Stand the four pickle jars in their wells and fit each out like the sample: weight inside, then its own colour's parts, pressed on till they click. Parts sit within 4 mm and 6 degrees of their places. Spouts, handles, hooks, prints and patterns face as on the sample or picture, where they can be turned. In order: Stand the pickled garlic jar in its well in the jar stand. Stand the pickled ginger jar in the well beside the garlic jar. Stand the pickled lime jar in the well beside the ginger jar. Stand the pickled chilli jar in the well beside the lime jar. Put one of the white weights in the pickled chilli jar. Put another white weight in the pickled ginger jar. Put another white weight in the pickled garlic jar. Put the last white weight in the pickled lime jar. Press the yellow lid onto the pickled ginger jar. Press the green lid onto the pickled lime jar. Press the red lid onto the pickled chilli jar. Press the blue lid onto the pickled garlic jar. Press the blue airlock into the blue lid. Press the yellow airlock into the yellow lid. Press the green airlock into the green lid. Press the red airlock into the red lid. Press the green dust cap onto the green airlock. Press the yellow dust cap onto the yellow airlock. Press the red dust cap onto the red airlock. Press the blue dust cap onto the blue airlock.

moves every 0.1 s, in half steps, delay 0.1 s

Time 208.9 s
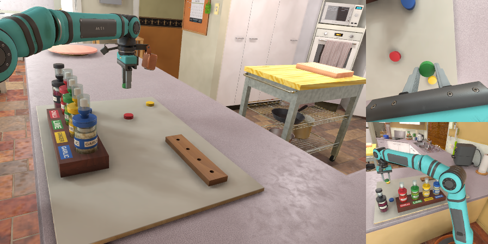C523 R448580517501600501452500588036

R447434378505500489500
R447434378505500489500
R447434378505500489500
R447434378505500489500
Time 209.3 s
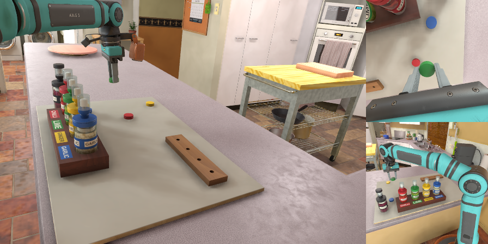C523 R440569497508600504452500588036

R447434378505500489500
R450434379505500489500
R447434378505500489500
R447436378506500491500
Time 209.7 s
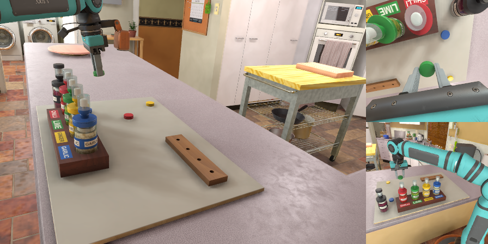C523 R431559478514599507452500588036

R449444380506500491500
R451458383506500491500
R460484404
R468510430
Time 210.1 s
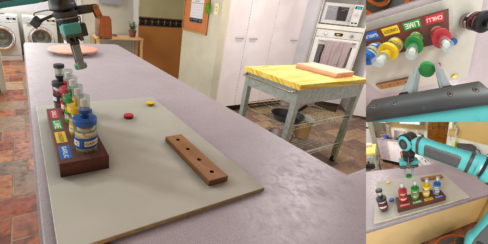C523 R423550459519598511452500588036

R482518459
R490514482
hold
hold
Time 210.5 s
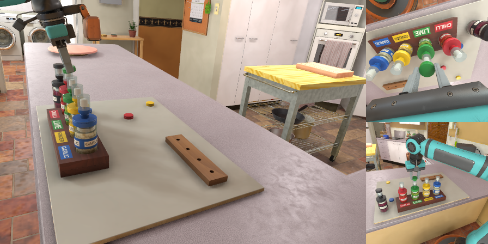C523 R419551449521597511452500588036

hold
R499506498
R500512500
R503516501
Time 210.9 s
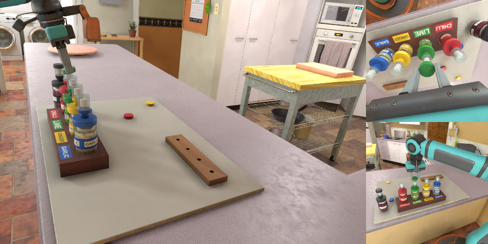C523 R419552449521597511452500588036

R504512502
R504510502
R504506502
R503506501495500511500
